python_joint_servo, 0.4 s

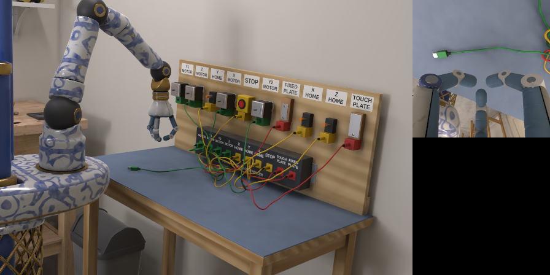R joints -32 19 -32 116 7 48 82, 452 12 128, 0 -8 -100, 9 -99 8, 17, tips 0 -17 133, 14 8 132, -14 8 133. Torso joints 577. Base. Camera -685 -1463 582, 66 72 -23, 74 -66 7
arm.servo_j([-0.563, 0.327, -0.558, 2.029, 0.117, 0.835, 1.431])
arm.gripper.move(0.017)
arm.move_thumb(0.000, -0.017, 0.133)
arm.move_index(0.014, 0.008, 0.132)
arm.move_middle(-0.014, 0.008, 0.133)
torso.move(0.577)
base.move(0.000, 0.000, 0.000)

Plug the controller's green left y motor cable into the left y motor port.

arm.servo_j([-0.649, 0.360, -0.565, 2.156, 0.275, 0.708, 1.786])
arm.move_thumb(0.000, -0.016, 0.133)
